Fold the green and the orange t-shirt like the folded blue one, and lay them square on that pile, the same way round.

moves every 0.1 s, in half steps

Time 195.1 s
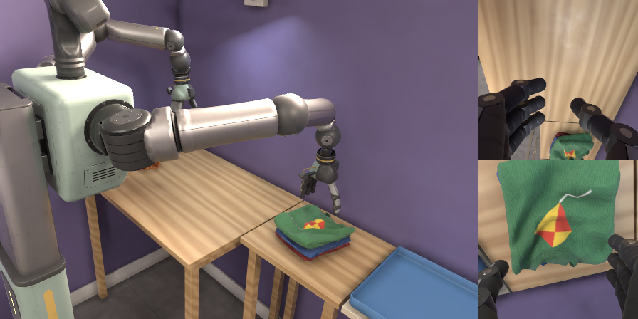C526 R582661508506600504447500585117t500432645i523564647m500566647r477565647e537569447 L461627588512599488571500570029t500524645i523477647m500477647r477477647e378546590

R451482469496498506500t500503500i500497500m500496500r500496500
R453484470498498505500t500503500i500496500m500496500r500495500
R455486473498500505500i500496500m500496500r500495500
R459488476497500504500t500505500i500496500m500497500r500495500e501490479
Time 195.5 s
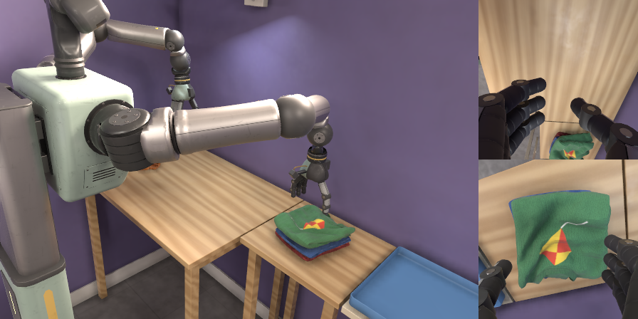C526 R572657502502600502447500585108t500435645i523560647m500561647r477560647e538567437 L461627588512599488571500570029t500524645i523477647m500477647r477477647e378546590

R464488478497498504500t500503500i500496500m500497500r500496500e499486485
R471492483t500506500i500496500m500496500r500495500e498486492
R480494487499500503500t500503500i500496500r500496500
R487496493t500503499i500496500m500496499
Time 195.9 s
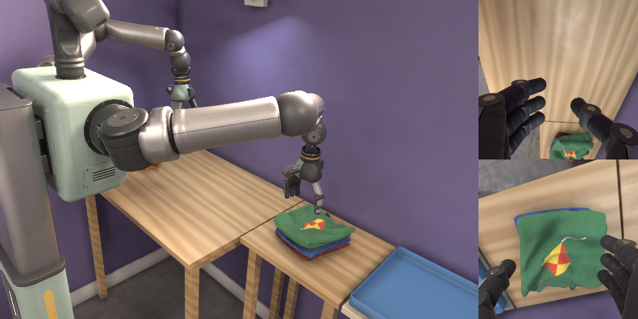C526 R567656498501600501446500584099t500440646i523556647m500557647r477555647e538564433 L461627588512599488571500570029t500524645i523477647m500477647r477477647e379546590

Rt500503499m500496500
R496498497t500503499
Rt500504500m500498500
Ri500498500m500498500r500497500
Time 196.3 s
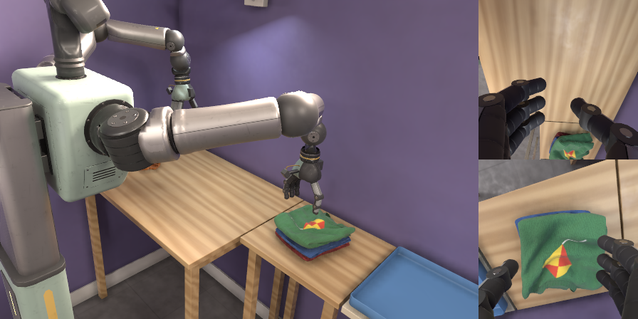C526 R566656498500600500446500584092t500444645i523553647m500553647r477554647e538564432 L461627588512599488571500570029t500524645i523477647m500477647r477477647e379546590

Rt500500501i500499500m500499500r500499500
R498498501t500502500m500499500r500499500
R499498503t500501500i500501500m500501500r500501500
R499498503
hold
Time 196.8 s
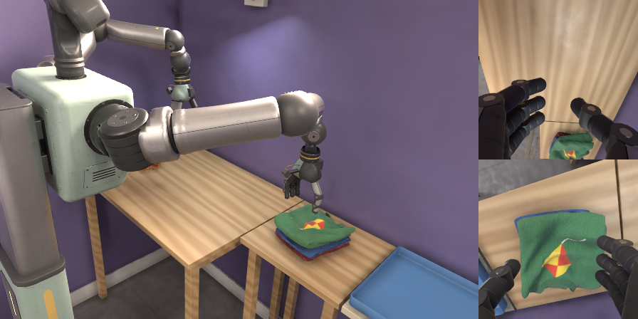C526 R566656498500600500446500584090t500445645i523553647m500553647r477553647e538564433 L461627588512599488571500570029t500524645i523477647m500477647r477477647e379546590

hold
R496504497i500499500m500499500r500499500
R493514499t500501500
R490526498t500503500r500498500
